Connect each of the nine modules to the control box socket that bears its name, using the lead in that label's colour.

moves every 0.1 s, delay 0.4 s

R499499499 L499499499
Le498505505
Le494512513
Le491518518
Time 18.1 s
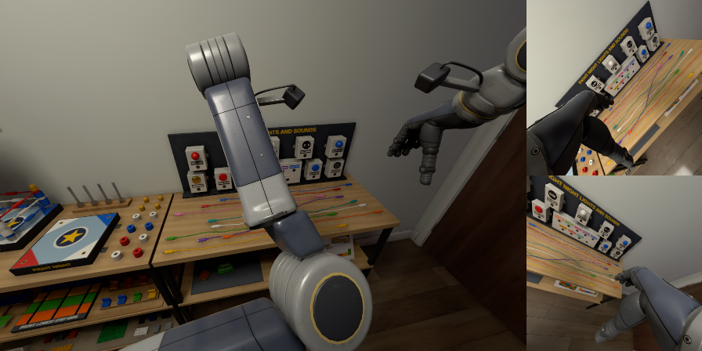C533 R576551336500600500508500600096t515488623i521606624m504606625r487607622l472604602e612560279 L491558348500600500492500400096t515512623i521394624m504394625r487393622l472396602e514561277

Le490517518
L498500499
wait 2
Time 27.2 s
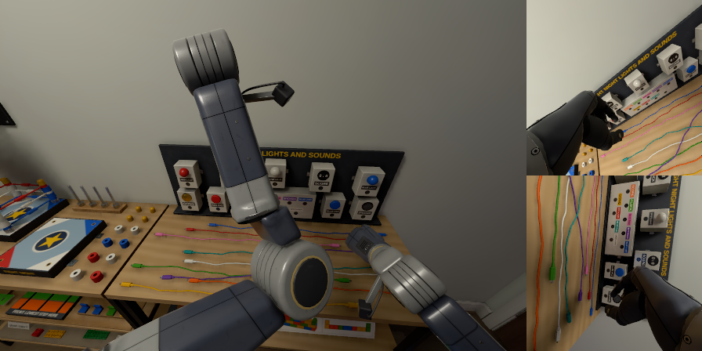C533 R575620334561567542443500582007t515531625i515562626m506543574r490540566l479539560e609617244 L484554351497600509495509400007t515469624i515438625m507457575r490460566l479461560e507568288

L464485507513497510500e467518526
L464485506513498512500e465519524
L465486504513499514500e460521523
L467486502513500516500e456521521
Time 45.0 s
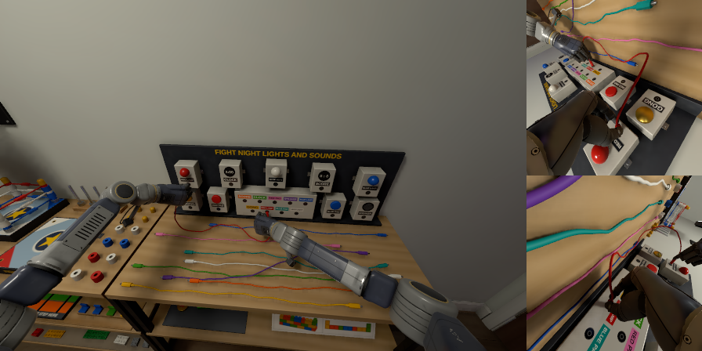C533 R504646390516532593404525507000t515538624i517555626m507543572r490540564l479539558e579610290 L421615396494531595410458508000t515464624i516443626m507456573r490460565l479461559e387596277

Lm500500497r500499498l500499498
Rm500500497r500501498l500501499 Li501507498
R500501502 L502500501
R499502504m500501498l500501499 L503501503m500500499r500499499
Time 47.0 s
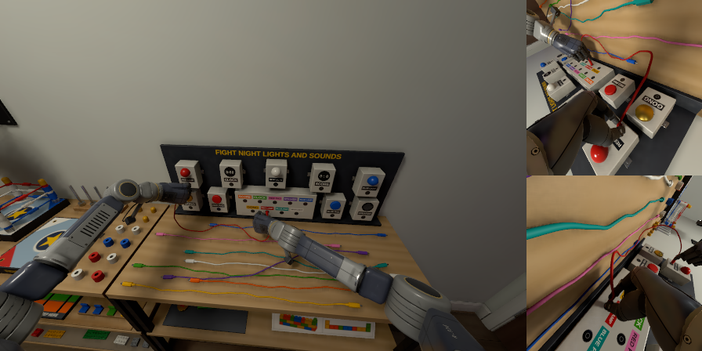C533 R504646392516532593404526508000t516538625i517555626m507544564r490541558l478541552e577609293 L422614399493530595410457507000t521465625i516444626m507456565r490458558l478459553e389595280

Rt499494500i498507500m500499505r500499504l501498506 L504497508502500499500e503498507
Rt499494500i498508500m500500503r500497504l500499505 L504497511
Rm500500502r500498503
Rt500498500i500502500m499500502r500500502l500500502 Lt499498499i500502499
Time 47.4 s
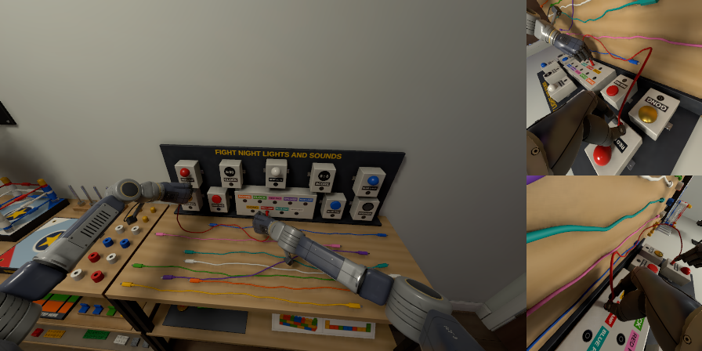C533 R503646391516533593404526508000t516537624i517555625m507544567r490541559l479540554e578610292 L424613398492531595410457506000t523463624i516444626m507456565r490458558l478459553e388595279

R500498498m499500502 L500499493t500499500i500501500m500500501r500500501l501500501
Rm500500502r500501501 L500500490499501500500t500498499m500500502
Rm500500502r500500502 L500500493t500497499i501503499
Rm500500502 L501499497t499499501i500501501m499500508r500502507l500502506
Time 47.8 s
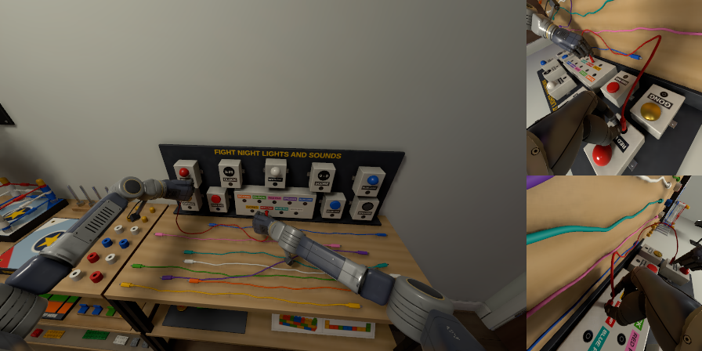C533 R503646390516533593404525507007t515531624i515563625m507544571r490539564l478539559e577610291 L424613401493529595410458506000t516460624i517448624m507456565r490458558l478459553e389594281

Rr500500501 Lt499498501i500502501
Lt499497501
Lt500495498i501506498
L501499498t501491497i502510497m500500497r500499498l500499498
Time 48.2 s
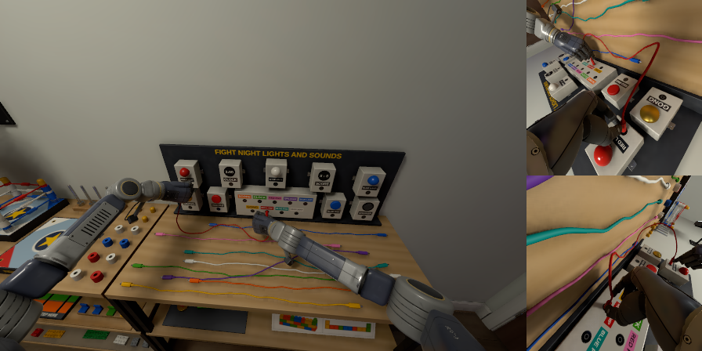C533 R503646390516533593404525507007t515531624i516563625m506544573r490540566l479539560e578610291 L424613399494530595410458507000t516460624i517447625m506456569r491459561l479460555e388594279

L500499497t501492497r500500498l501500498
Lt500497498i500504498m500500498
Lt500505500i499494500m500500502r500500501l500500501
Lt500510500i498486501m500500503r500500502
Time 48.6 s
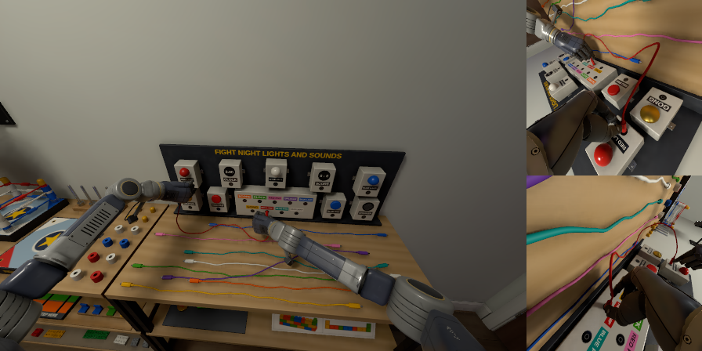C533 R503646390516533593404525507008t515531624i516563625m506544574r490540566l479539560e578610291 L424613398494530595410458507000t515459625i517448626m506456574r490460565l479461559e388594279

Lt500509500i498484501m500500503l500500502
Li499491499
hold
hold
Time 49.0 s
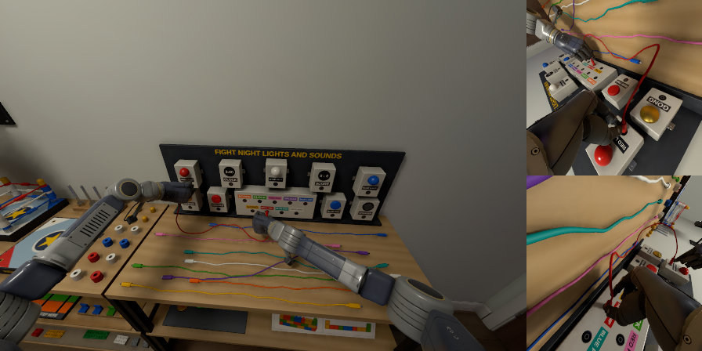C533 R503646390516533593404525507008t515531624i516563625m506544574r490540566l479539560e578610291 L424613398494530595410458507000t515464625i516445627m506456573r491460565l479461558e388595279

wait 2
L502498498i499500500
L502493497i499500500
L502487495t500499500i500501500
L503485494
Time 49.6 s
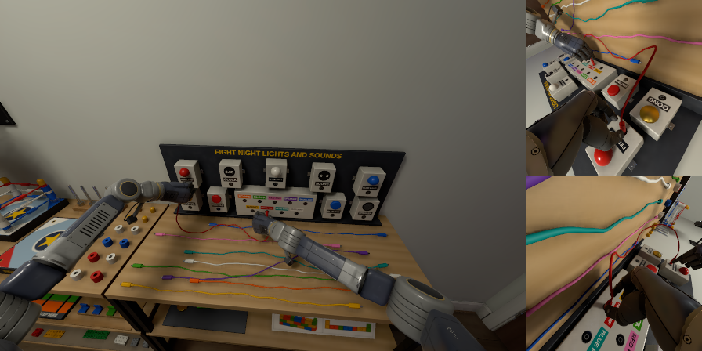C533 R503646390516533593404525507008t515531624i516563625m506544574r490540566l479539560e578610291 L424613398494530595410458507009t515470624i515436626m506456574r491460566l479461560e388595279

L502487494
L502492495
L501496498
hold
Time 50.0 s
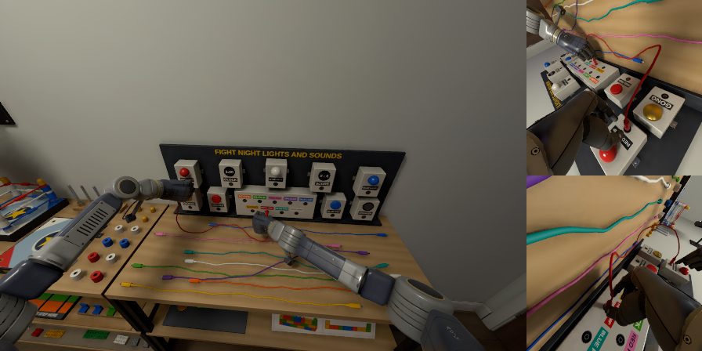C533 R503646390516533593404525507008t515531624i516563625m506544574r490540566l479539560e578610291 L425609397494530595410458507008t515470624i515437626m506456574r491460566l479461560e387593278

L501499499
L501500499
L499505499e500500500
L497510499
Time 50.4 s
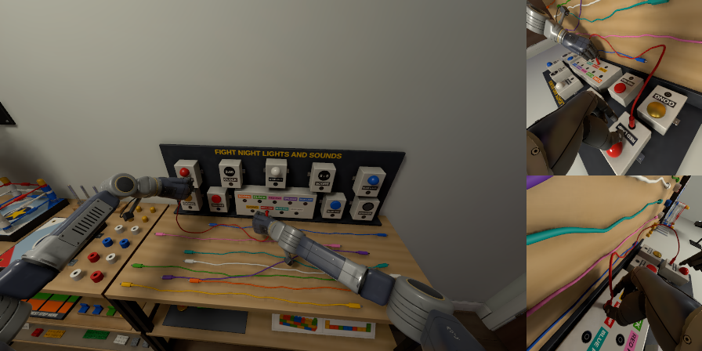C533 R503646390516533593404525507008t515531624i516563625m506544574r490540566l479539560e578610291 L425607396494530595410458507008t515469624i515437626m506456574r491460566l479461560e386592278

L496513499
L497513500
L497512500
L498509499
L499505499
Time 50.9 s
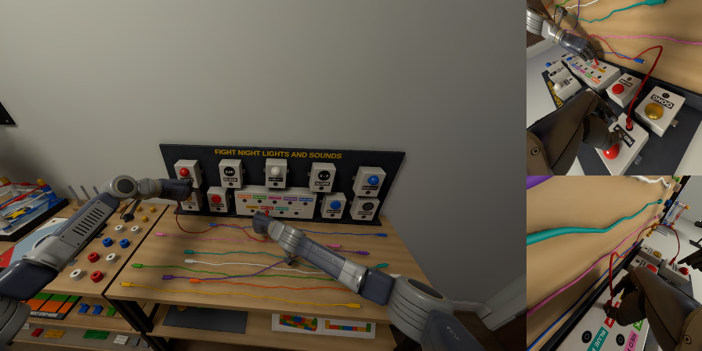C533 R503646390516533593404525507008t515531624i516563625m506544574r490540566l479539560e578610291 L424610396494530595410458507008t515469624i515437626m506456574r491460566l479461560e387594277

hold
hold
hold
hold
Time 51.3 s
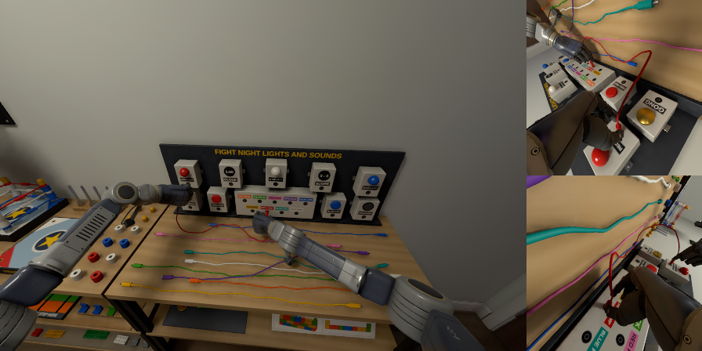C533 R503646390516533593404525507008t515531624i516563625m506544574r490540566l479539560e578610291 L422615396494530595410458507008t515469624i515437626m506456574r491460566l479461560e388596277

L501498498500500501500t500497500i500503500
L501497498t500496499i500505499m500500499l500500499
Lt500497500i500504500m500501500l500499500
Lt500496500i501505500l500500501
Ll500500501
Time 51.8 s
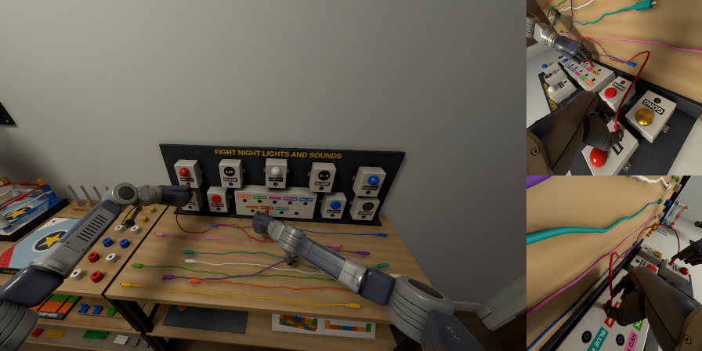C533 R503646390516533593404525507008t515531624i516563625m506544574r490540566l479539560e578610291 L422616396494530595410458507007t515469624i515438626m506456574r491460566l479461560e387596277

Lt500496500i501505500
Lt500499500i500501500m500499500
Lt500496498i500505498m500499499l500500499
Lt500495498m500500497r500500497l501500497
